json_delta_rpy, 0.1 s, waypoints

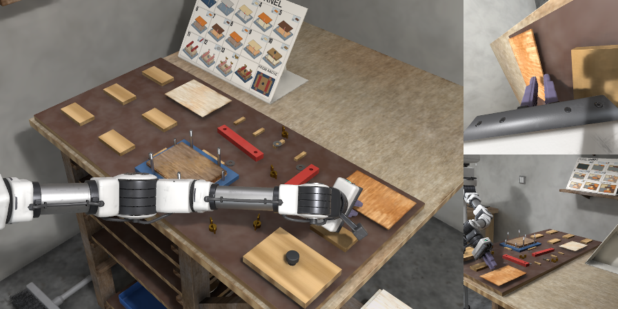R 749 -646 923, 72 -30 -63, -57 26 -78, 13. Base. Camera -219 -718 1837, 72 28 -63, 36 -93 0

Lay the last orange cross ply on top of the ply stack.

{"arm": {"position": {"x": 6.8, "y": -3.9, "z": -8.9}, "rotation": {"roll": -0.1, "pitch": 0.0, "yaw": -0.1}}, "base": {"forward": 0.0, "left": -0.1, "turn_left": 0.0}}
